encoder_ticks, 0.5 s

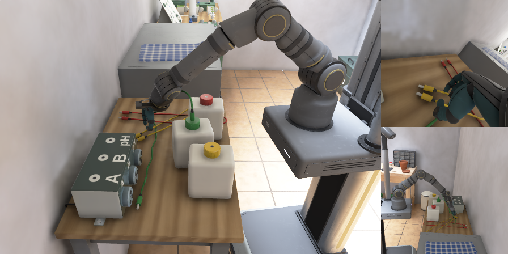R joints -9 43 -14 90 -36 34 109, 585 -88 44, 18 13 -97, 24 -97 -8, 10, tips 15 23 90, 14 56 92, 5 36 62. Torso joints 528. Base. Camera 564 714 591, -13 -81 -57, -99 15 1
1946,2542,1890,3074,1638,2434,3285,10,15,23,90,14,56,92,5,36,62,528,0,0,2048

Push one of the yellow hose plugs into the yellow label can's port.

1940,2622,1882,3034,1646,2411,3319,9,15,24,90,14,55,92,5,36,62,528,0,0,2048
